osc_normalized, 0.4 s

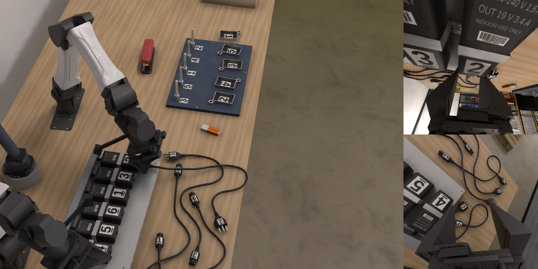R 308 -309 127, 66 5 -75, 60 -63 49, 75. L 354 50 46, 46 -1 -89, 4 100 1, 45. Camera 614 -1169 1444, -6 70 -72, 99 10 2

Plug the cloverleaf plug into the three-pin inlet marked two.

[0.000, 0.000, 0.000, 0.000, 0.000, 0.000, -1.00, 0.011, 0.005, 0.210, 0.000, -0.007, 0.000, -0.99]
